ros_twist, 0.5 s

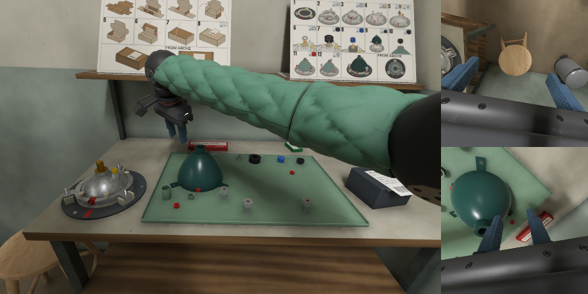R 833 -94 150, 32 -3 -95, 59 79 17, 39. L 572 438 296, 0 0 -100, 0 100 0, 110. Base. Camera 256 -224 401, 90 -1 -44, 1 -100 3

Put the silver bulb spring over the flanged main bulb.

right_twist: {linear: {x: 0.131, y: -0.235, z: 0.028}, angular: {x: -0.28, y: -0.45, z: 0.58}}
right_gripper: {position: 0.039}
left_twist: {linear: {x: 0.000, y: 0.000, z: 0.000}, angular: {x: 0.00, y: 0.00, z: 0.00}}
left_gripper: {position: 0.110}
cmd_vel: {linear: {x: 0.000, y: 0.000}, angular: {z: 0.000}}
